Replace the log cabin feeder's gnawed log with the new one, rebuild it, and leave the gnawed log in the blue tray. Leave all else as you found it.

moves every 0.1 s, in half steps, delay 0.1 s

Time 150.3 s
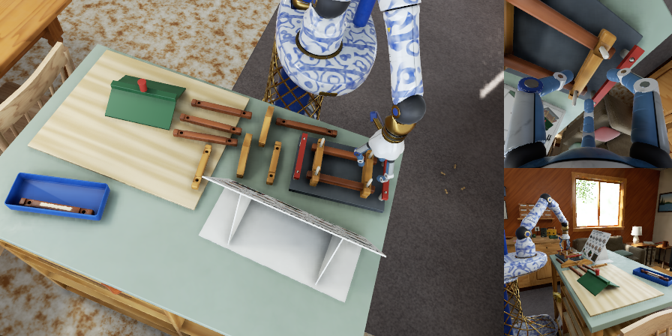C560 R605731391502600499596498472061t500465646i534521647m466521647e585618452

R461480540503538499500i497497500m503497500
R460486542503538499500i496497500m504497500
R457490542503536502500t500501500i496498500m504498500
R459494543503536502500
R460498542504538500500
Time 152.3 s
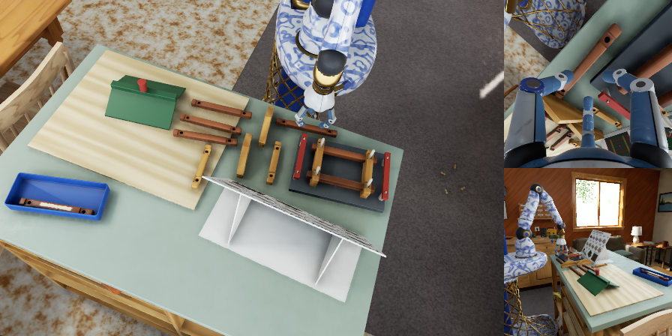C560 R565737433501600504491504401050t500467647i529517647m471517647e575606472

R495538504502518501500
R500528500
R502516501
Re507500500
hold
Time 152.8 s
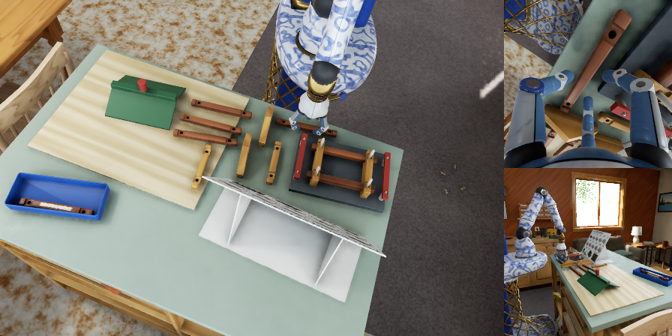C560 R564745434501600505477505403050t500467647i529517647m471517647e574610464

R500502500
R498504499
R500514500
R501522503
R501524505
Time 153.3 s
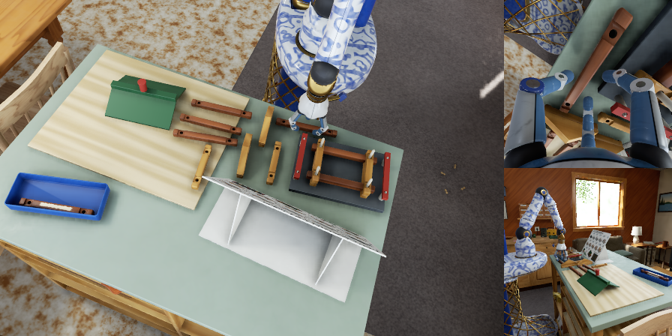C560 R564746434501600505477505403050t500467647i529517647m471517647e575610463

R500520507
R500512504
hold
hold
hold
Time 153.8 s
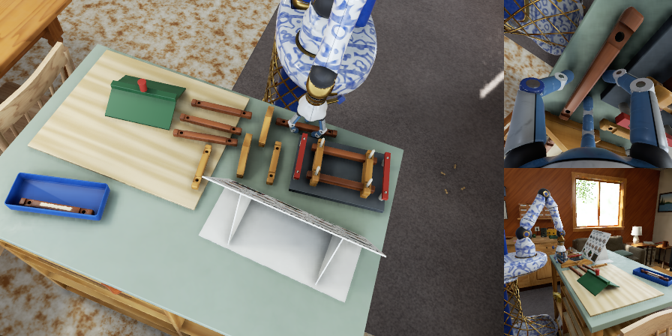C560 R564750435501600505477505403050t500467647i529517647m471517647e574612460

Rt500509503i494496500m506496500
Rt500508503
Rt500509502
Rt500514499i498499500
Rt500516497
Rt500516496
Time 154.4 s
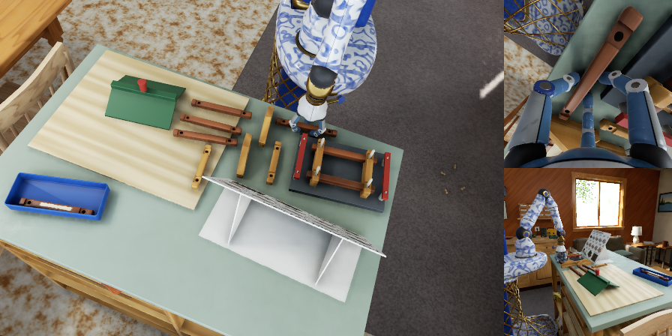C560 R564750435501600505477505403034t500479650i523513647m477513647e574612460

Rt500518494i500498500
Rt500520492i500495499m501495499
Rt500522489i501490498m501491497
Rt500524486i500486497m501486496
Rt500525484i498484497m503484496
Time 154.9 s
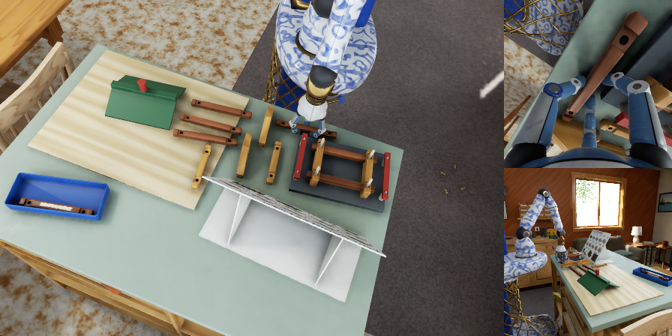C560 R564750435501600505477505403031t500488649i523519647m477519647e574612460

Rt500525484i496483497m505483496
R499500502
R502482501
R505462496
R521440480497500501500
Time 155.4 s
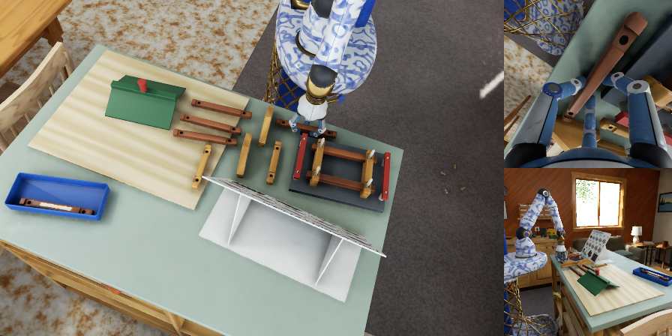C560 R564748436501600505477505403031t500489648i523518647m477518646e574611462

R539428460496500502500
R553432448496500502500
R559440437495500501500
R565448431496500500500
R568456430496500500500
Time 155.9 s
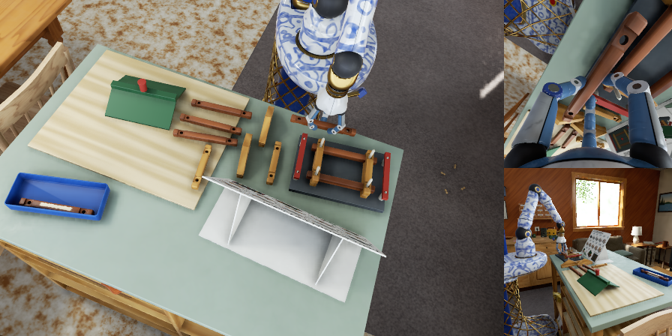C560 R574731424500600501477501403031t500489648i523518647m477518646e581605474

R566474434496500500500
R557490441496500500500
R534508464
R511520488
R500516500
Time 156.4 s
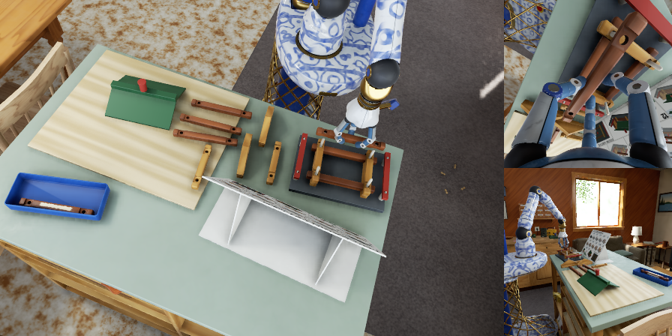C560 R589725409499600498477498403031t500489648i523518647m477518646e587608470

hold
hold
hold
R499510497503502499500
R499516497506502497500
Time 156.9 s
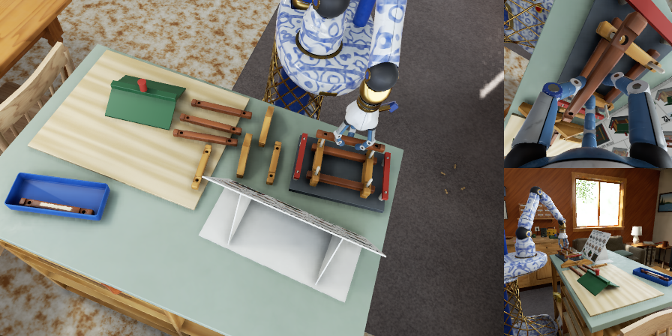C560 R589727409500600498477498403031t500489648i523518647m477518646e587608469

R499518497506502497500
R498520499
R498526499
R500532500
R500534500
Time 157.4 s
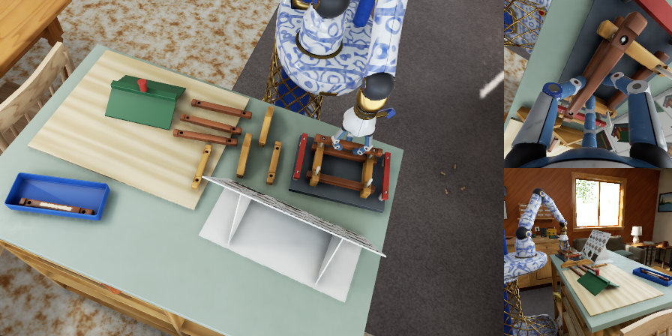C560 R589732408501600502475502403031t500489648i523518647m477518646e587611464

R498532499
R498524499
R500516500
R501510498
R502508497
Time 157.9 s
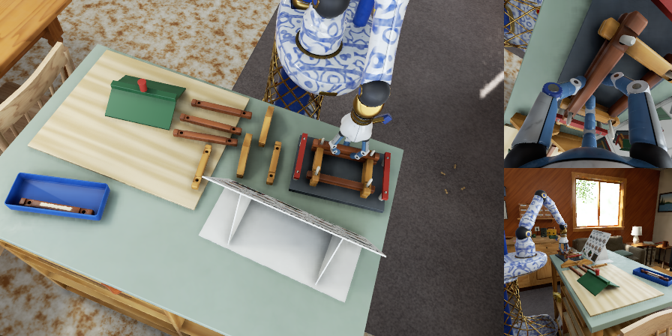C560 R589738408501600501475501403030t500488648i523518647m477518646e588613460

R503508495
R504510493
R503512495
R502514497
Ri501493500m500493501
R502514497i502490500m500489501
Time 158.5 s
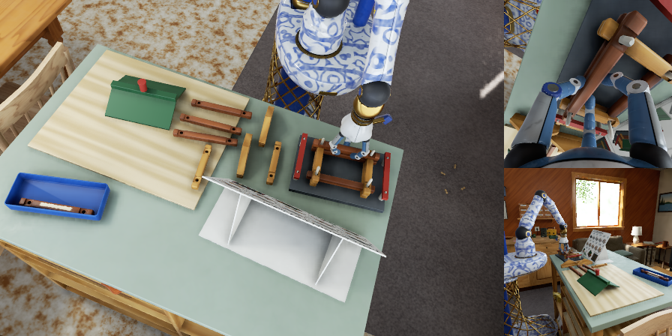C560 R589738408501600501475501403030t500488648i522517647m477517646e588614459

R502514497i502487499m500485500
Rt500522487i499485497m503484498
Rt500516491i496492498m506491498
Rt500506498i500496500m501496500
Rt500500499i501501500m499501500
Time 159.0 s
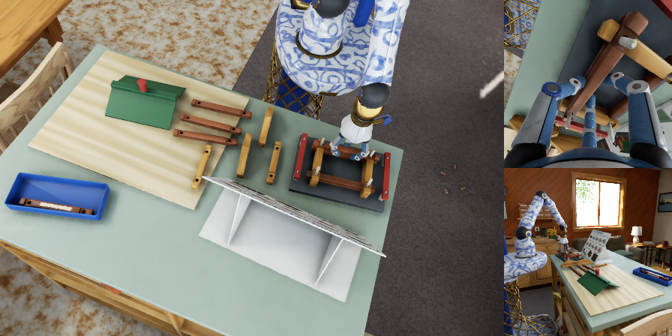C560 R590739408501600501475502403031t500488648i523518647m478518648e588614459

R500504496t500499500i502501501m498501500
R500504496i503501500m497501499
R499504495t500499499i503502500m497501500
R499498495t500495499i505502500m495502500
R498482492t500484497i509503499m491502499
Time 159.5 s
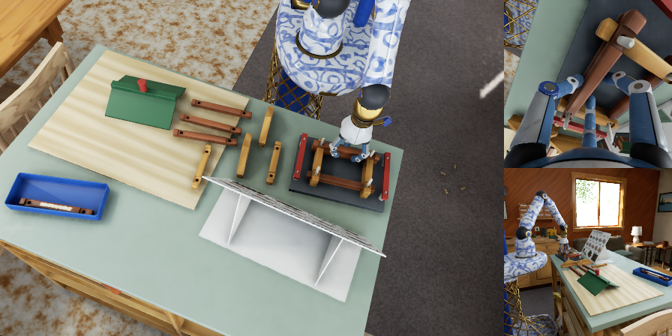C560 R590739407501600502475502403038t500483648i526520647m475520648e588615458

R495462493t500480497i509501499m491501499
R481440501t500486498i505500499m495499499
R465428510t500496501i501498500m500498500
R434440518t500502501i498497500m503497500
R409460522503502499500i497497500m504497500
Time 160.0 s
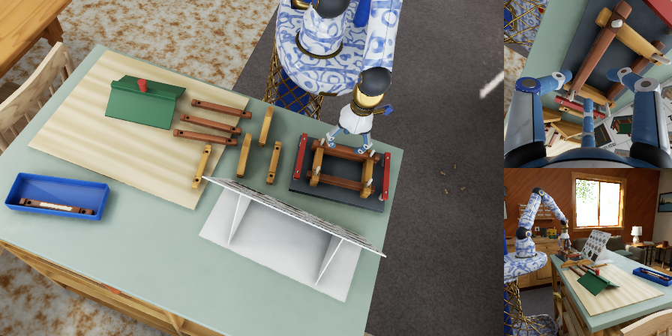C560 R584725407501600501476501403059t500465646i534520647m467520647e585609466

R395480525i496497500m504497500
R392494528i496498500
R392502528
R392506528
R392512528503500502500
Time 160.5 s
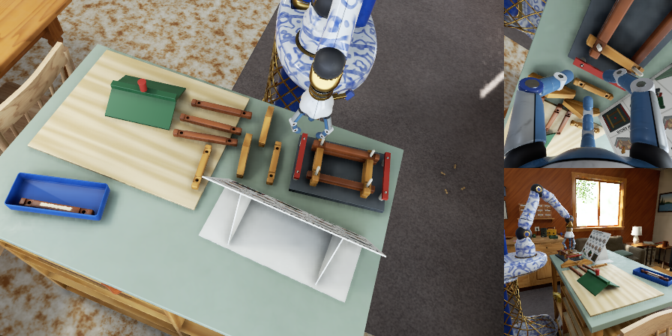C560 R556721415502600502475502403051t500467646i529517647m471516647e575606472

R392514528
R393518526501502503500
R395520527
R395522527
R395526525502502501500
